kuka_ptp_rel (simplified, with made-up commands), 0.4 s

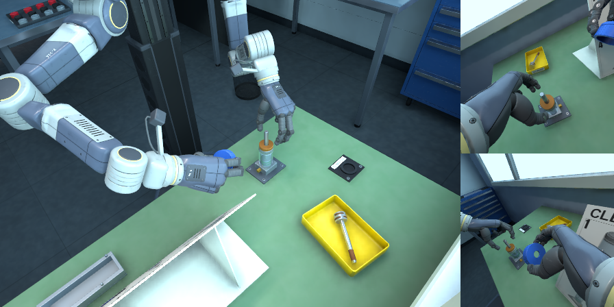R joints 64 77 -97 74 139 -60 -21, 503 -200 205, -35 68 -65, 88 47 1, 46, tips 14 15 124, 23 76 125, 6 77 125, -10 43 56, -22 42 51. L joints -21 18 -8 107 -3 -84 33, 470 -7 140, 0 -28 -96, -100 1 0, 58, tips 15 -10 124, 24 -83 125, 7 -83 125, -10 -40 66, -21 -39 60. Torso joints 621. Base. Camera 901 -481 751, -54 41 -73, 66 75 -7

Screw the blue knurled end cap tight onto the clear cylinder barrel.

R: PTP_REL {A1 -22.13, A2 5.63, A3 2.62, A4 -17.85, A5 -1.81, A6 -24.58, A7 -19.92}
R: GRIP(31.5)
L: PTP_REL {A1 11.27, A2 -3.81, A3 10.22, A4 7.05, A5 21.21, A6 -1.03, A7 -10.98}
L: GRIP(57.7)
